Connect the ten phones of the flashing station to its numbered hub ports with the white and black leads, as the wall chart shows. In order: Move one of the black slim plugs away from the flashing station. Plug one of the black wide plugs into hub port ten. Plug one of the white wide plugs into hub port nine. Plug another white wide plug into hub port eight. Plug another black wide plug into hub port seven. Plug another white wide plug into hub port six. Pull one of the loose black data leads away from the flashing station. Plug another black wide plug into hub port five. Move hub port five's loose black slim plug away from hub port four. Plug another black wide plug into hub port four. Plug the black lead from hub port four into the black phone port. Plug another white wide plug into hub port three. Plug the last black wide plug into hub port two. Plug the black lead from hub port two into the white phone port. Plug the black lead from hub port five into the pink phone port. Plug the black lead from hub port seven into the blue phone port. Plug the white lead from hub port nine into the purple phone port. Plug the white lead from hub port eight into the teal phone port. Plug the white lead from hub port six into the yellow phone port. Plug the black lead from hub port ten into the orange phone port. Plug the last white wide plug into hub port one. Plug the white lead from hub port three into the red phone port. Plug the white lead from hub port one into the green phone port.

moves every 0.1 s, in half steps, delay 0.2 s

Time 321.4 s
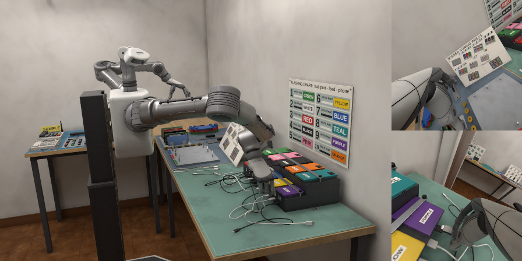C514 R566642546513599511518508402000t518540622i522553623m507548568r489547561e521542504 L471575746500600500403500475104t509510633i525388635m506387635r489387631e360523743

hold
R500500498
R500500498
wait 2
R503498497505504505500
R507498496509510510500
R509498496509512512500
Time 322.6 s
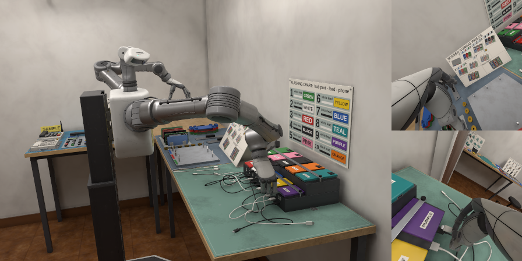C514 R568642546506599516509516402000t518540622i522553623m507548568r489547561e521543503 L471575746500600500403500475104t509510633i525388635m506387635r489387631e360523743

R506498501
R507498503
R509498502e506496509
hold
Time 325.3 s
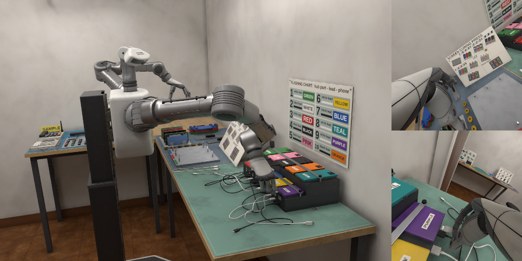C514 R569641546516599502511500401000t518539622i522553623m507548568r489547561e525543509 L471575746500600500403500475104t509510633i525388635m506387635r489387631e360523743

R506500501
R507498503
R507498503
hold
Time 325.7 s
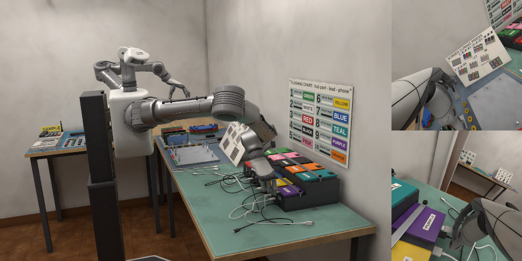C514 R569641546516599501511500401000t518539622i522553623m507548568r489547561e526543510 L470575746500600500403500475104t509510633i525388635m506387635r489387631e360523743

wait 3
R502498500
R496498499
R491500498
R489500496
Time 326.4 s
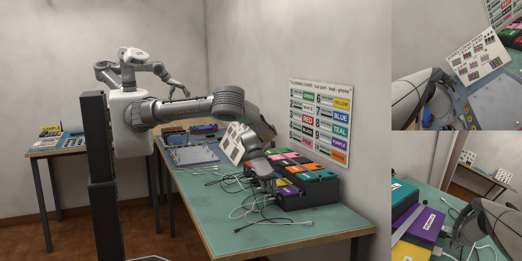C514 R569641546516599501511500401000t518539622i522553623m507548568r489547561e526543510 L471575746500600500403500475104t509510633i525388635m506387635r489387631e360523744

R491498496
hold
hold
hold
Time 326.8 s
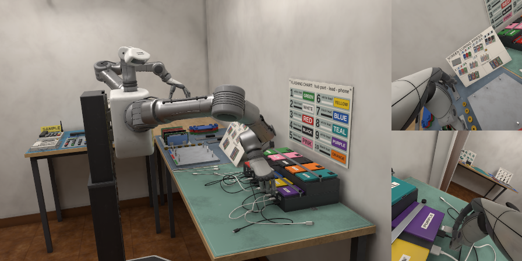C514 R568642546517599502511500401000t518539622i522553623m507548568r489547561e526543509 L471575746500600500403500475104t509510633i525388635m506387635r489387631e360523743

hold
R498498499508500500500
R499498496516500500500
R499498494520502499500
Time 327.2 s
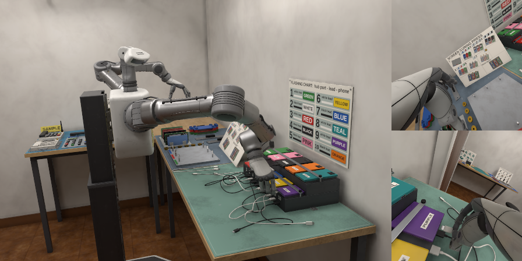C514 R568641546516599502511500401000t518539622i522553623m507548568r489547561e525543509 L471575746500600500403500475104t509510633i525388635m506387635r489387631e360523743

R499498496519502502500
R501500498513500501500
R504500499
R507498503
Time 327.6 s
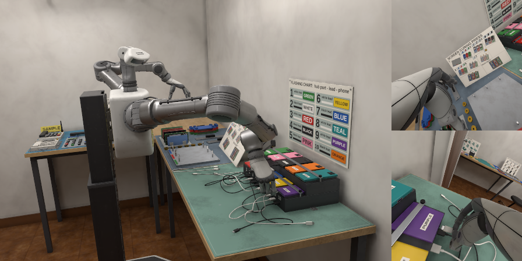C514 R568641546516598514510513401000t518539622i522553623m507548568r489547561e521542503 L471575746500600500403500475104t509510633i525388635m506387635r489387631e360523743

R507498503
R504498501
R506498501
R507498503
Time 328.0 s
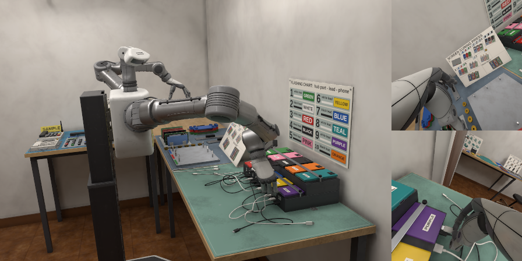C514 R569642546516597516510515402000t518539622i522553623m507548568r489547561e520543503 L471575746500600500403500475104t509510633i525388635m506387635r489387631e360523743

hold
hold
R506498501
hold
